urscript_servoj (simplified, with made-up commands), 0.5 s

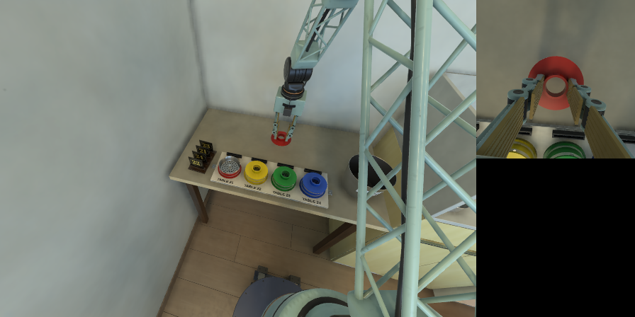R joints -15 43 106 -2 30 19, 768 194 88, 2 -1 -100, -4 -100 1, 43. Torso joints 155. Base. Camera 53 230 758, 60 16 -79, 26 -97 0
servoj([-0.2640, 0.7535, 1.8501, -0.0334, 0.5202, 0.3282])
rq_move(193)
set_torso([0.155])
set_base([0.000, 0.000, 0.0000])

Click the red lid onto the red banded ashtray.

servoj([-0.4425, 0.6835, 1.9919, -0.0065, 0.4658, 0.4827])
rq_move(201)
set_base([0.000, 0.000, 0.0001])
